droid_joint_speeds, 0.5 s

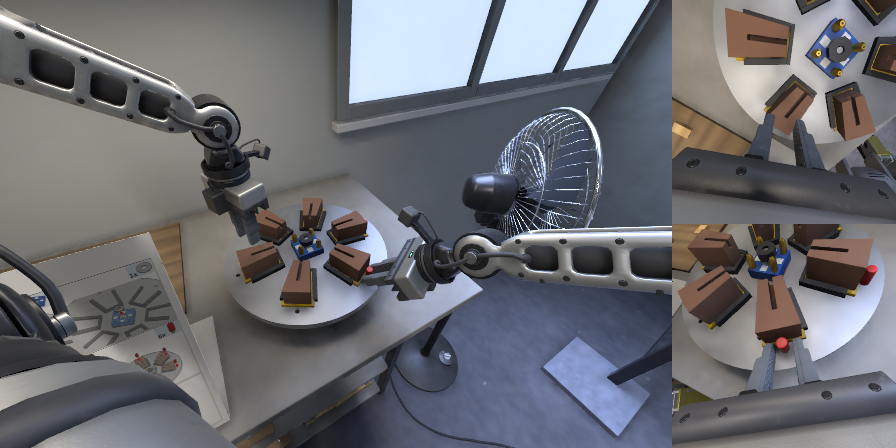R joints 98 11 -124 94 -58 14 150, 424 120 955, 5 71 -70, 100 -6 0, 24. L joints -18 125 2 121 -68 59 20, 345 355 1027, 0 0 -100, -17 -98 0, 26. Torso joints 470. Base. Head 28 41. Camera 115 40 1352, 67 36 -65, 47 -88 0

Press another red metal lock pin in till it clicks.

[0.31, -0.34, 0.07, -0.21, -0.10, 0.81, 0.49, 0.78, 0.00, 0.00, 0.00, 0.00, 0.00, 0.00, 0.00, 0.77, -0.002, 0.000, 0.000, 0.000, 0.00, 0.00]
